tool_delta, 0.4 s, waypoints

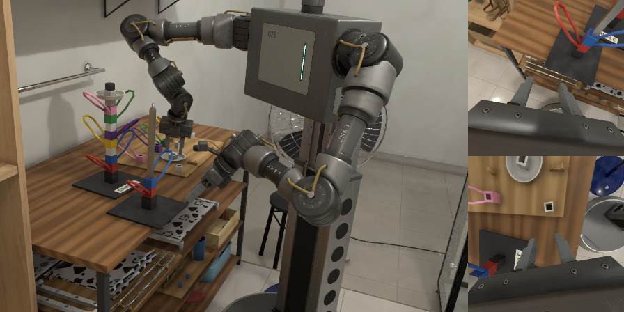R -172 578 1570, -8 97 22, 100 9 -3, 37. L -74 576 1207, -64 77 7, 17 5 98, 50. Base. Camera 703, 3 35 94, 100 -8 0

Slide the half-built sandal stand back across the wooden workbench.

R499500500 L555591624479530512500 B500500500
